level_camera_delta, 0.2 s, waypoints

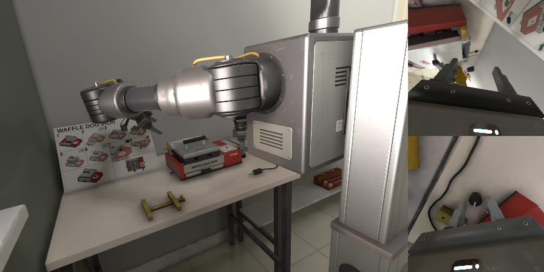R 166 416 1119, 0 100 0, -19 0 -98, 46. L -245 227 1043, 47 62 63, -38 -50 78, 80. Base. Camera 452, -2 27 96, 100 9 0

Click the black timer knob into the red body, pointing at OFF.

R499515500500502500500 L500501500501501500500 B500500500
